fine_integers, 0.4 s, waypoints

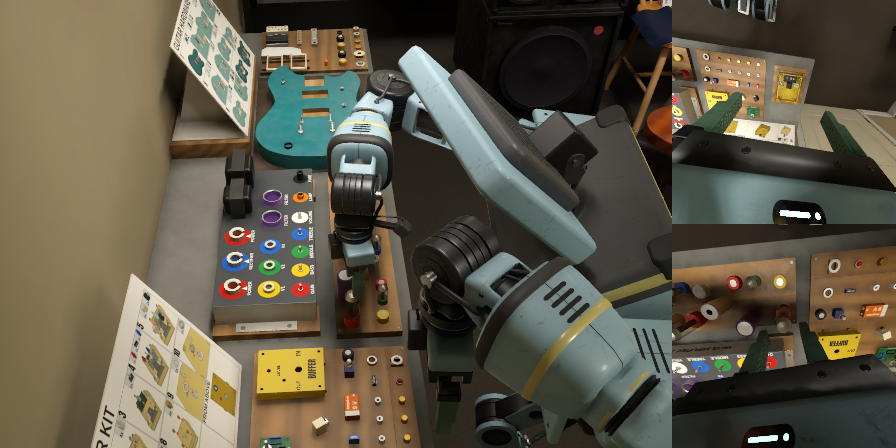R 430 -95 118, -1 0 -100, -24 97 0, 42. L 316 295 360, 0 0 -100, 0 100 0, 110. Base. Camera 404 811 1081, 5 -74 -67, -100 -5 -2
43037,-9544,11836,3737,-31125,9,4199,31564,29548,35966,12,-31409,7,11000,0,0,0

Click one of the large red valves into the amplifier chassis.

43563,-9648,5131,4145,-31139,39,4199,31528,29556,36033,5,-31417,3,11000,-5,-12,0
